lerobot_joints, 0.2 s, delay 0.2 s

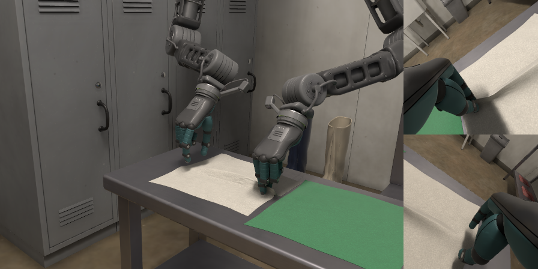R joints 18 -1 -60 80 -17 -72 65, 452 93 489, -1 0 -100, 100 -1 -1, 27, tips 15 17 124, 15 75 125, 6 43 74, -10 40 66. L joints -7 37 -22 100 12 -46 32, 460 295 466, 1 0 -100, -100 2 -1, 0, tips 15 -39 125, 16 -53 126, 6 -45 63, -10 -43 56. Torso joints 145. Camera 1155 685 831, -74 -60 -30, -64 77 2
{"right_j1.pos": 18.4, "right_j2.pos": -0.9, "right_j3.pos": -59.7, "right_j4.pos": 79.5, "right_j5.pos": -17.1, "right_j6.pos": -71.7, "right_j7.pos": 64.6, "right_grip.pos": 28, "right_thumb_x.pos": 15.0, "right_thumb_y.pos": 17.4, "right_thumb_z.pos": 124.0, "right_index_x.pos": 15.3, "right_index_y.pos": 75.3, "right_index_z.pos": 125.4, "right_middle_x.pos": 6.2, "right_middle_y.pos": 43.1, "right_middle_z.pos": 74.0, "right_ring_x.pos": -10.2, "right_ring_y.pos": 40.0, "right_ring_z.pos": 66.1, "left_j1.pos": -6.7, "left_j2.pos": 37.4, "left_j3.pos": -21.9, "left_j4.pos": 100.3, "left_j5.pos": 12.5, "left_j6.pos": -45.7, "left_j7.pos": 32.3, "left_grip.pos": 0, "left_thumb_x.pos": 14.9, "left_thumb_y.pos": -38.8, "left_thumb_z.pos": 125.5, "left_index_x.pos": 16.5, "left_index_y.pos": -52.5, "left_index_z.pos": 125.9, "left_middle_x.pos": 6.1, "left_middle_y.pos": -44.9, "left_middle_z.pos": 62.9, "left_ring_x.pos": -10.1, "left_ring_y.pos": -43.5, "left_ring_z.pos": 55.6, "t1.pos": 144.8}

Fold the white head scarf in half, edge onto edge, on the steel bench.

{"right_j1.pos": 18.0, "right_j2.pos": -1.0, "right_j3.pos": -59.9, "right_j4.pos": 78.8, "right_j5.pos": -17.7, "right_j6.pos": -71.1, "right_j7.pos": 65.2, "right_grip.pos": 20, "right_thumb_x.pos": 15.1, "right_thumb_y.pos": 22.5, "right_thumb_z.pos": 124.0, "right_index_x.pos": 15.3, "right_index_y.pos": 70.3, "right_index_z.pos": 125.4, "right_middle_x.pos": 6.2, "right_middle_y.pos": 43.1, "right_middle_z.pos": 74.2, "right_ring_x.pos": -10.2, "right_ring_y.pos": 40.0, "right_ring_z.pos": 66.2, "left_j1.pos": -6.8, "left_j2.pos": 37.4, "left_j3.pos": -22.0, "left_j4.pos": 100.1, "left_j5.pos": 12.4, "left_j6.pos": -45.7, "left_j7.pos": 32.4, "left_grip.pos": 0, "left_thumb_x.pos": 16.1, "left_thumb_y.pos": -56.7, "left_thumb_z.pos": 119.4, "left_index_x.pos": 18.8, "left_index_y.pos": -35.9, "left_index_z.pos": 119.6, "left_middle_x.pos": 6.1, "left_middle_y.pos": -45.0, "left_middle_z.pos": 63.0, "left_ring_x.pos": -10.1, "left_ring_y.pos": -43.6, "left_ring_z.pos": 55.6, "t1.pos": 144.7}
